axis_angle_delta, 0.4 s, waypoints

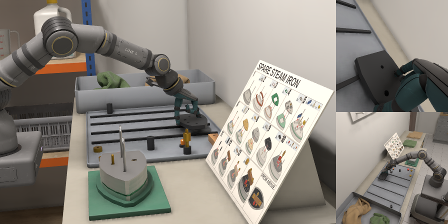R 638 121 42, 0 0 -100, 95 32 0, 41, tips 12 5 105, 12 81 106, 6 37 54. Base. Camera 355 -1471 467, 13 96 -24, 99 -15 -4

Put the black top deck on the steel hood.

position: -4.5 -8.0 5.3; rotation: 0.03 -0.16 -0.99 0.3; gripper: 2.6; thumb: 0.1 2.1 -0.2; index: 0.1 -1.9 0.1; middle: 0.0 0.1 -0.2
base: 0.0 0.0 0.0
